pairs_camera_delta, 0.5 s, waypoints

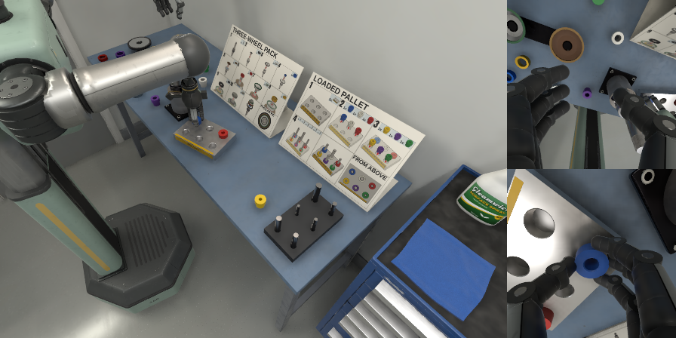R -233 -204 1204, 0 62 78, -13 -78 62, 31, tips 0 -25 144, 23 9 147, 0 24 146, -23 8 147. L -323 -625 1183, 0 63 78, 82 44 -36, 49, tips 0 34 145, 23 -32 147, 0 -32 147, -23 -32 147. Base. Camera 1667, 0 -62 -78

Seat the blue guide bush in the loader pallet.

R: position x=-1 y=+1 z=+1 rotation rx=-0.1 ry=-0.1 rz=+0.0 grip=+3 thumb thumb_x=+0 thumb_y=-1 thumb_z=+0 index index_x=+0 index_y=+1 index_z=+0 middle middle_x=+0 middle_y=+1 middle_z=+0 ring ring_x=+0 ring_y=+1 ring_z=+0 | L: position x=+20 y=+38 z=+38 rotation rx=-0.2 ry=-6.9 rz=-8.4 grip=+1 thumb thumb_x=+0 thumb_y=+1 thumb_z=+0 index index_x=+0 index_y=+0 index_z=+0 middle middle_x=+0 middle_y=+0 middle_z=+0 ring ring_x=+0 ring_y=+0 ring_z=+0 | base forward=+0 left=+0 turn_left=+0.0
